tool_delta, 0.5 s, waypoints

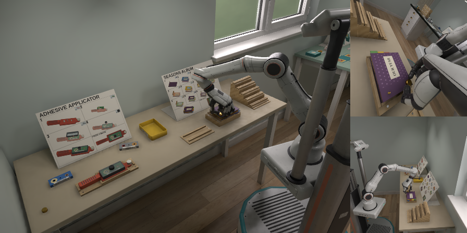R 246 868 1331, -2 100 -1, 96 1 -27, 14, tips 24 41 154, 25 90 156, 9 63 92, -14 59 81, -31 58 74. Base. Camera 924, -2 54 84, 100 4 0

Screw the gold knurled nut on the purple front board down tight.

R503500499499501373501t500500500i500502500m500500502r500500503l500500503 B500500500
